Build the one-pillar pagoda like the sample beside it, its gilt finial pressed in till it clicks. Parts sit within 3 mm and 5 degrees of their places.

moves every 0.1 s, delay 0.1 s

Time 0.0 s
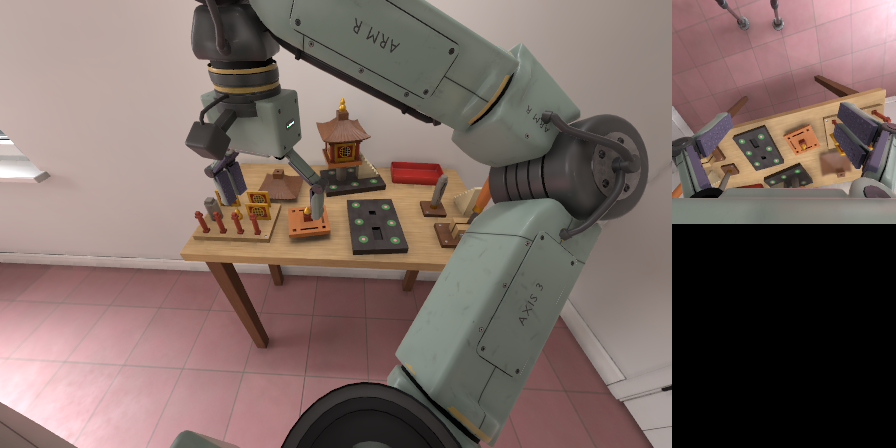C543 R478554317500600500405500533120e558533304

hold
R500497500
R500490500e500491500
R500482500e500482500
R500478500e500478500
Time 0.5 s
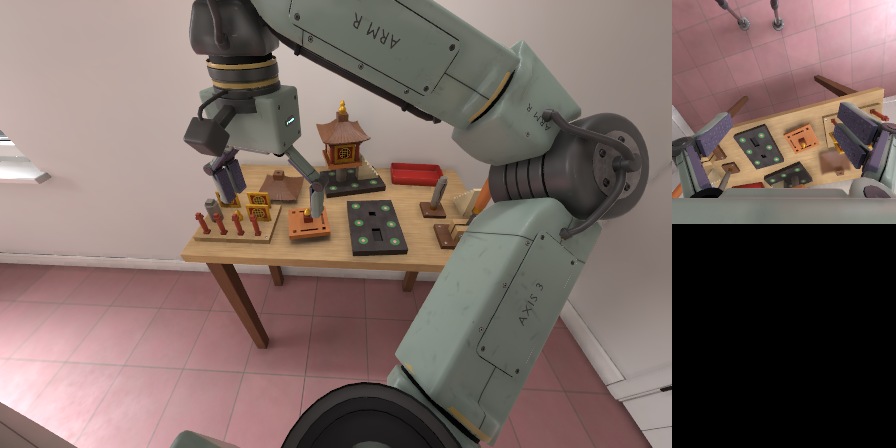C543 R478553317500600500405500533120e558533304

R500480500e500479500
R500485500e501483500
R500493500
hold
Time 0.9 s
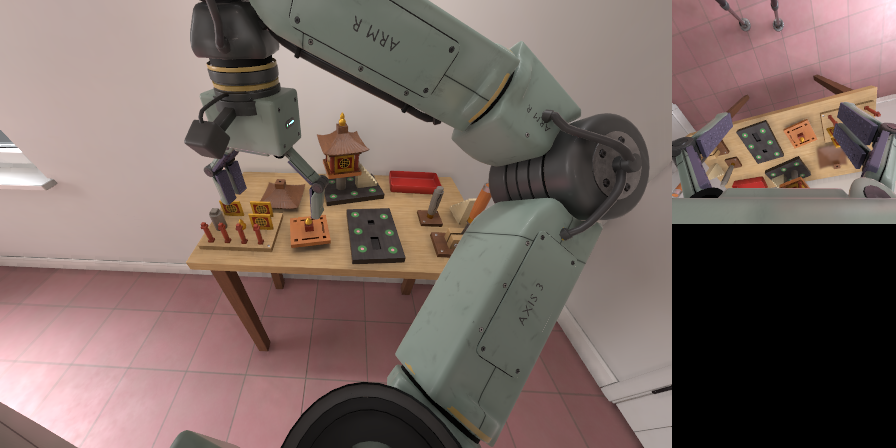C543 R478554317500600500405500533120e558533305

hold
hold
hold
B504502500
B514509500
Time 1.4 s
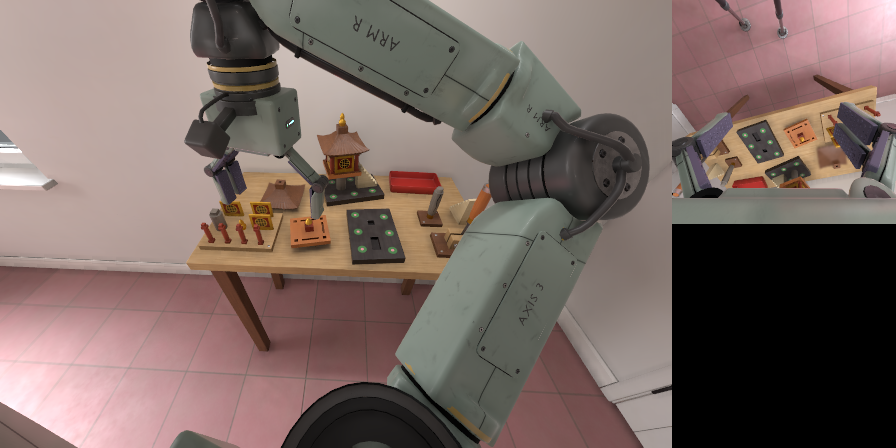C543 R478553317500600500405500533120e558533305

B527518500
B536525500
B537526501
B531521501
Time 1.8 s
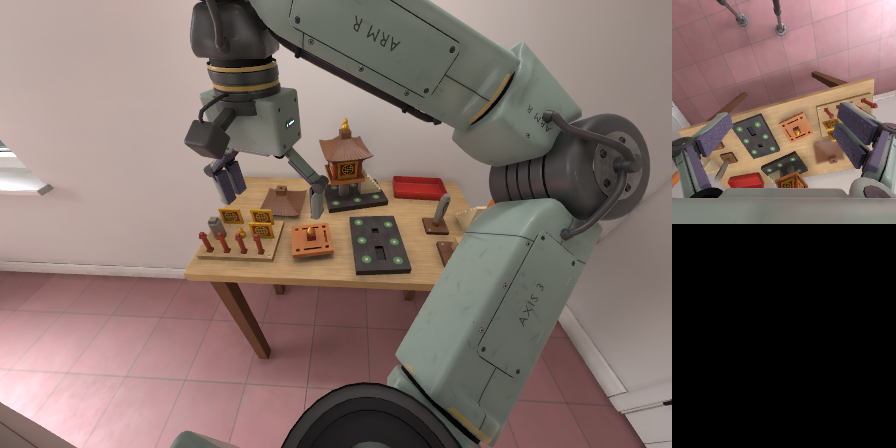C543 R478553317500600500405500533120e557533306

B518512500
R501499498
hold
hold
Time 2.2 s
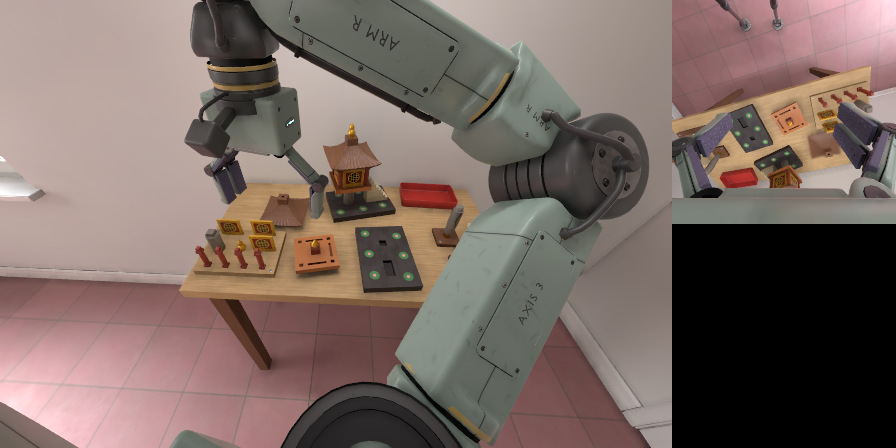C543 R478553317500600500405500533120e558533304

hold
hold
hold
hold
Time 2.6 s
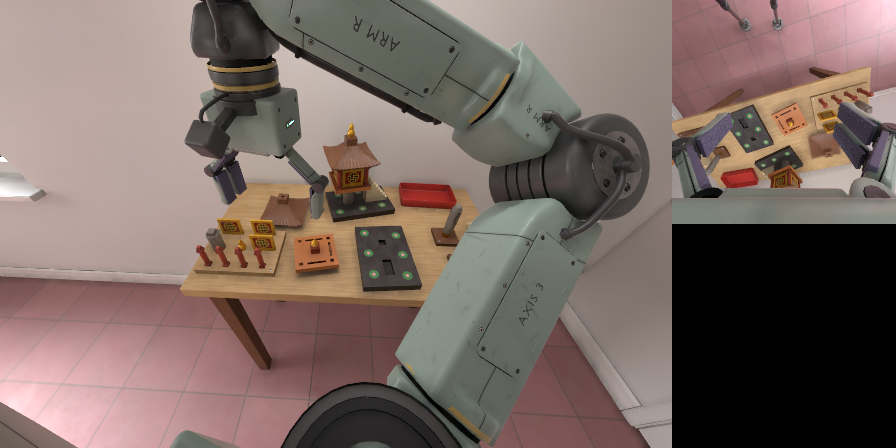C543 R478553317500600500405500533120e558533304

hold
R494505505500504500460
R486511510500508500460
R477518517500512500460
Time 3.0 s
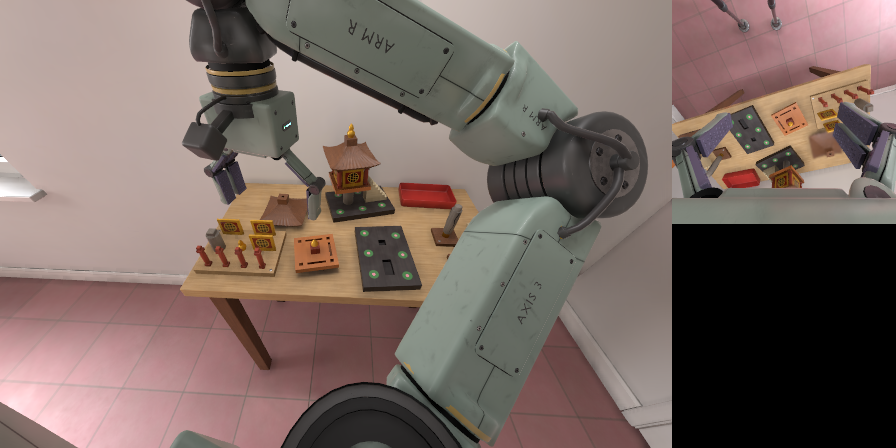C543 R475556320500600500408500538118e556532305

R472523522500516500460
R466529527500521500460e474504522
R461532530501523500460e468516532
R458534532501524501460e465518532
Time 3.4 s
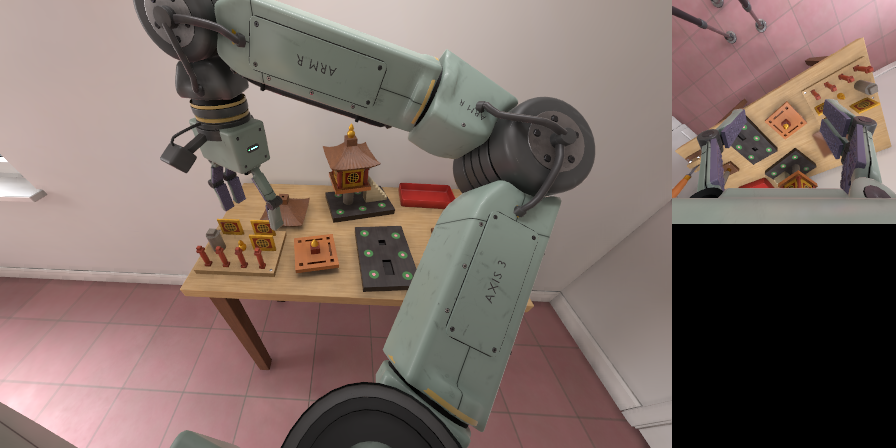C543 R461568331501600500423501563085e545534314

R459533531501524501467e466510523
R459533531501524501500e464516524
R459533531501524501500e462520524
R458535532501524501500e461517520
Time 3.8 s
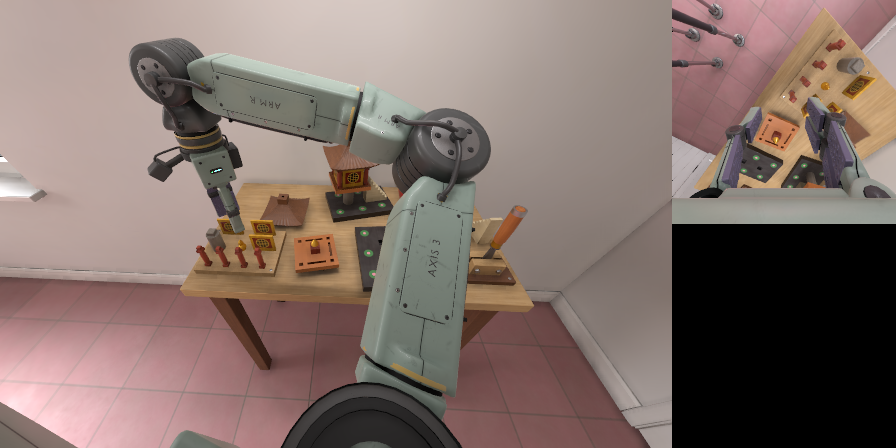C543 R445580343501600499446501584053e533538323

R458534531501524501500
R458534531501524501500
R460533531501524501500
R465531528501521501500
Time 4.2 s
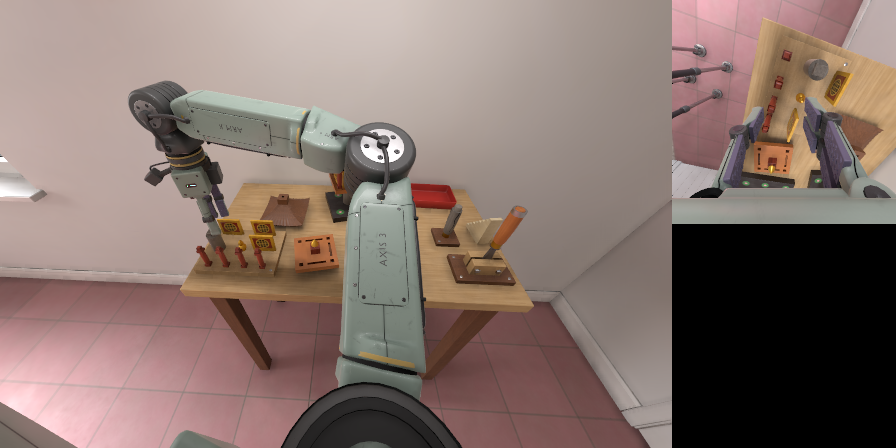C543 R425597358501600499484501599052e510547331

R471525522501517501500
R478520516501513500500
R486514511501508500500
R493507506501504501500
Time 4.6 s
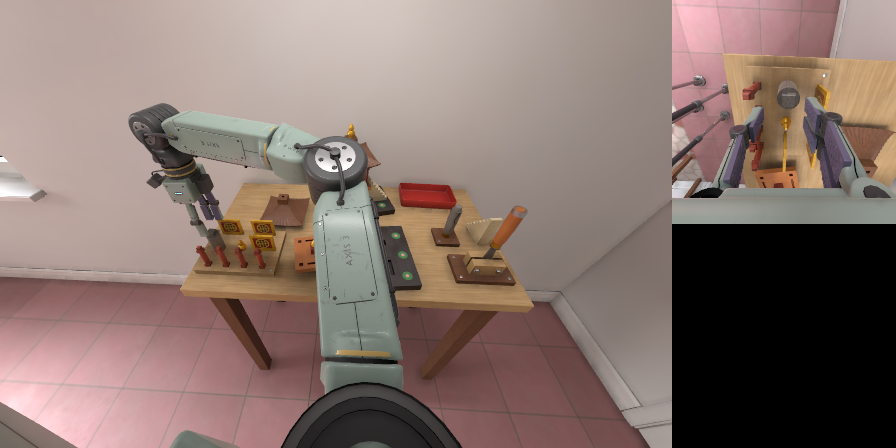C543 R416606365501600499504501600052e499552332

hold
hold
hold
hold
hold
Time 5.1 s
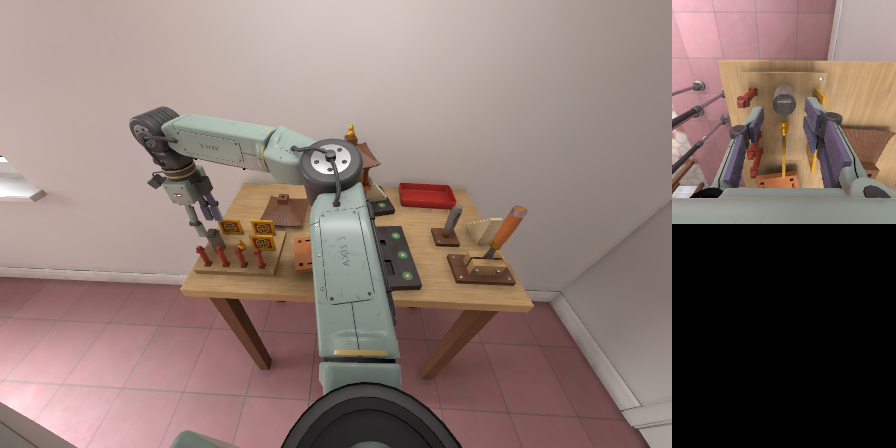C543 R415607366500600500505500600052e499552333

hold
R499507500
R499515500
R500522500
R500525500
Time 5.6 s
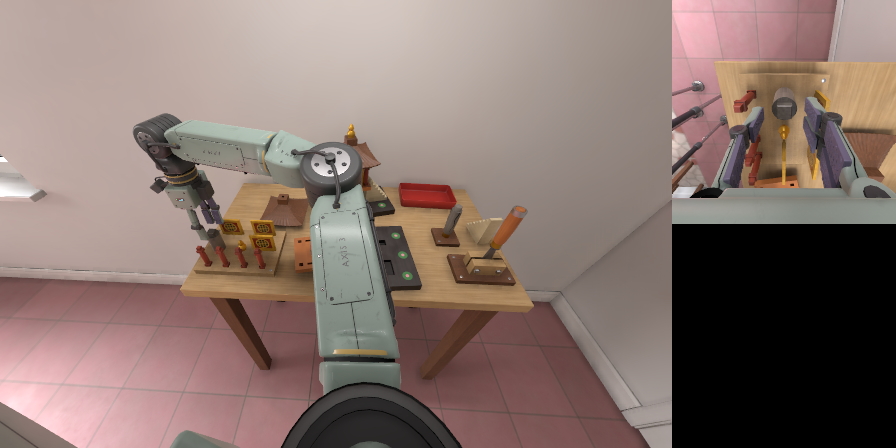C543 R415611366500600500505500600052e499554333

R500522500
R500517500
R500508500
hold
